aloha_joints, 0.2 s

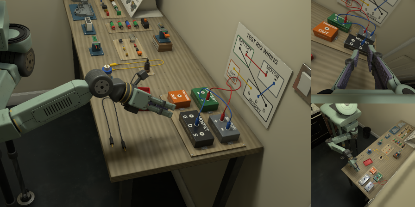R joints 112 88 -73 122 -100 47 -9, 684 -325 131, 87 -5 -49, 18 -90 41, 22. Torso joints 616. Base. Camera 357 -1057 811, 28 72 -64, 95 -29 9
[1.947, 1.530, -1.271, 2.134, -1.743, 0.826, -0.151, 0.19, 0.616, 0.000, 0.000, 0.000]

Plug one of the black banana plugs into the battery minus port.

[1.966, 1.665, -1.230, 2.125, -1.577, 0.970, -0.412, 0.19, 0.616, 0.000, 0.000, 0.000]
